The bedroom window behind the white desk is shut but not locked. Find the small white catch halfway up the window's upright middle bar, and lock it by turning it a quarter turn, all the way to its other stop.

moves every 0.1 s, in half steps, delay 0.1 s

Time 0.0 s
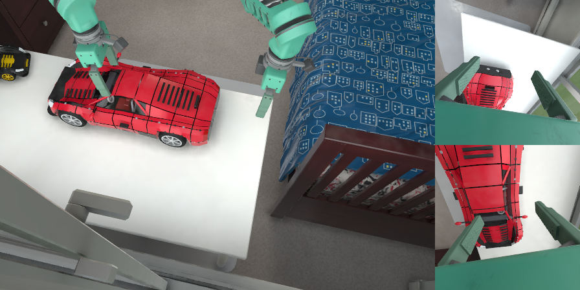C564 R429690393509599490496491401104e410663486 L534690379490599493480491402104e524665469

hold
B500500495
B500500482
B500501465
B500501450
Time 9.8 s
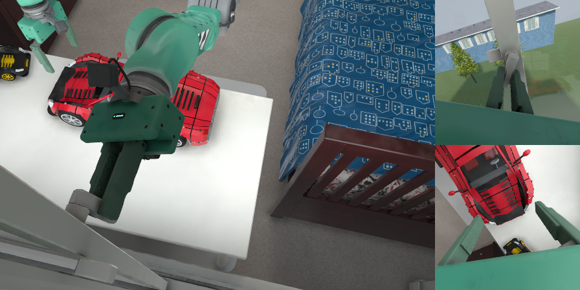C564 R393690411505599488462491408104e406663505 L468586268479500402415549519013e498640406

L488506501509500543500
L488504501509500543500
L488504501510500545500
L488504501509500543500
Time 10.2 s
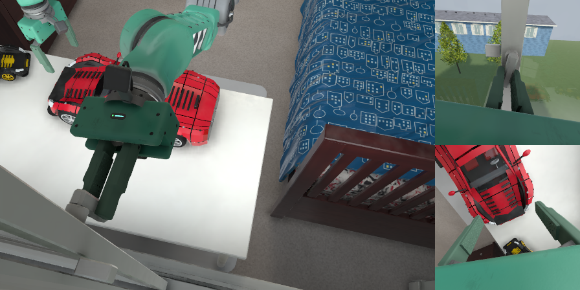C564 R394690411505599488462491408104e406663505 L466587269479500402404518521013e497640407

L490502501507500535500
L492502500507500527500
L492502500
L494502500504500514500
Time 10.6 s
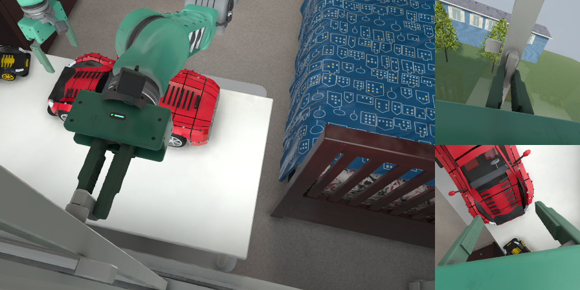C564 R394690411505599488462491408104e406663505 L465587269479500402402497521014e496640407

hold
hold
L494502500503500510519
hold
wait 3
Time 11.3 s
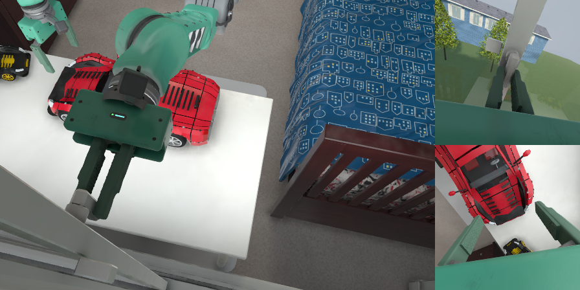C564 R394690411505599488462491408104e406663505 L465587269479500402402495521014e496640407

hold
hold
hold
L502500514501500502526
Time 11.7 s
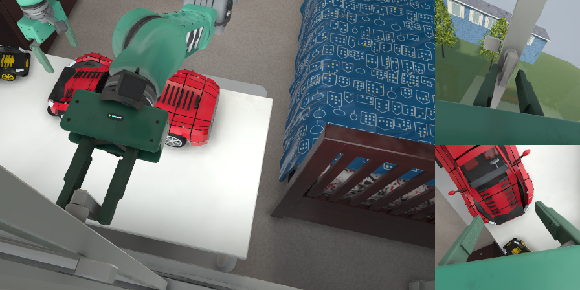C564 R393690411505599488462491408104e406663505 L464588269479500402403491521034e496640407

L507500535
L513500565
L520500590
L520500600
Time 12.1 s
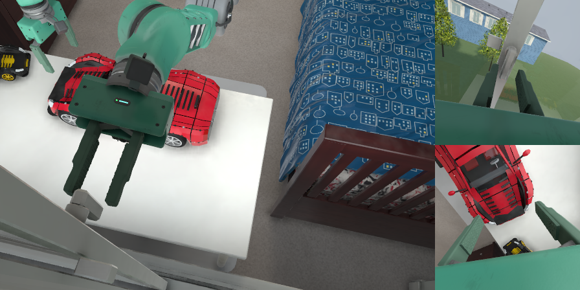C564 R393690411505599488462491408104e406663505 L465588276479500402403490521034e497645411

L522500598
L517498580
L512498559
L507500533
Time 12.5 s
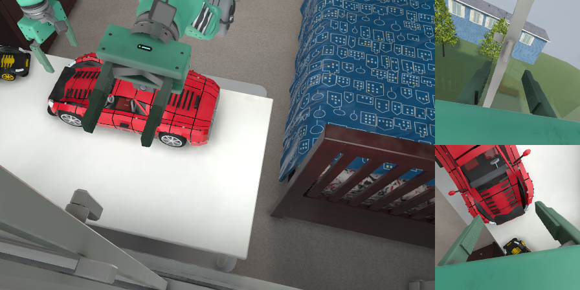C564 R393690411505599488462491408104e406663505 L470588296479500402403490521060e499656421

L502498516
hold
hold
hold
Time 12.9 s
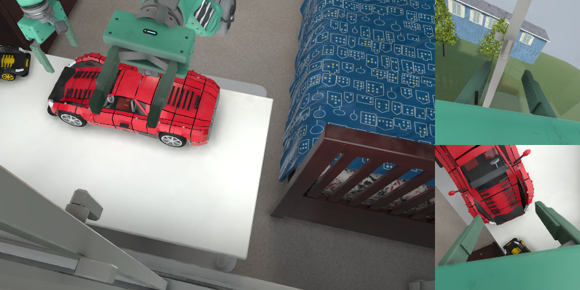C564 R393690411505599488462491408104e406663505 L471588301479500402403490521060e499658424

hold
hold
hold
hold
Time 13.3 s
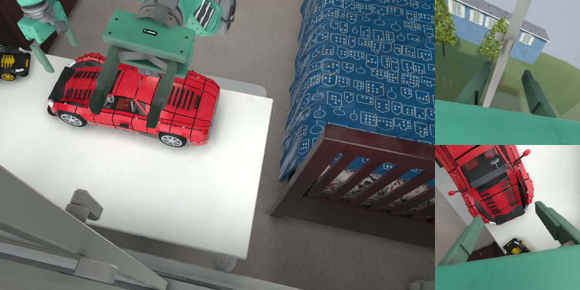C564 R393690411505599488462491408104e406663505 L471587301479500402403490521060e499658423

hold
hold
hold
hold
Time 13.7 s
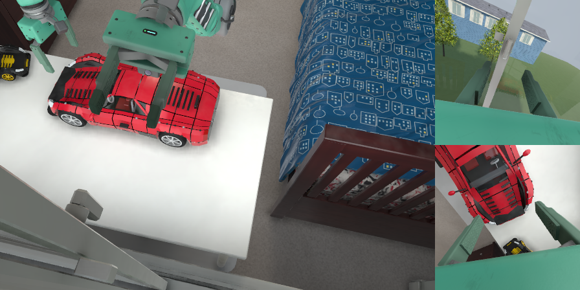C564 R393690411505599488462491408104e406663505 L471587301479500402403490521060e499658423

done
